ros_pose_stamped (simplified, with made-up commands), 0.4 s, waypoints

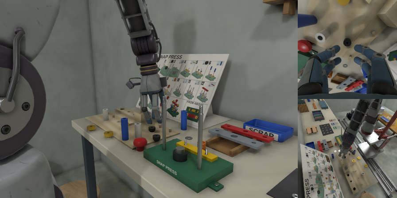R 754 231 880, 8 -12 -99, 82 58 0, 34, tips 19 -25 146, 18 25 146, -18 25 147, -18 -25 146. Camera 325 -316 1104, 57 79 -22, 81 -59 -2
pose: {position: {x: 0.7541, y: 0.2313, z: 0.8798}, orientation: {x: 0.459, y: 0.886, z: -0.032, w: 0.063}}
gripper: {position: 0.0342}
thumb: {thumb_x: 0.0186, thumb_y: -0.0250, thumb_z: 0.1461}
index: {index_x: 0.0184, index_y: 0.0251, index_z: 0.1464}
middle: {middle_x: -0.0184, middle_y: 0.0253, middle_z: 0.1468}
ring: {ring_x: -0.0184, ring_y: -0.0250, ring_z: 0.1462}

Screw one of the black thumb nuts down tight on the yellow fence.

pose: {position: {x: 0.7555, y: 0.2337, z: 0.8460}, orientation: {x: 0.415, y: 0.907, z: -0.029, w: 0.065}}
gripper: {position: 0.0341}
thumb: {thumb_x: 0.0186, thumb_y: -0.0251, thumb_z: 0.1461}
index: {index_x: 0.0184, index_y: 0.0247, index_z: 0.1463}
middle: {middle_x: -0.0184, middle_y: 0.0252, middle_z: 0.1469}
ring: {ring_x: -0.0184, ring_y: -0.0251, ring_z: 0.1461}
